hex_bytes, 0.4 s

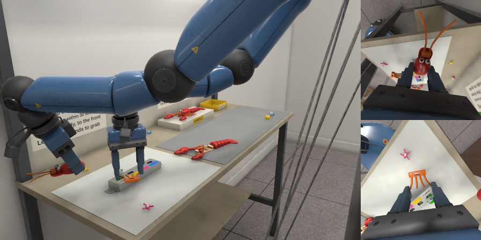R -144 356 719, -1 100 0, -94 -1 -34, 53. L -273 319 683, 26 89 37, -62 -13 78, 37. Base. Camera 428, 0 29 96, 100 1 0

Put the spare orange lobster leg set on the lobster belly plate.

7A37296A08097FA47D759800800800800800800B75800800800
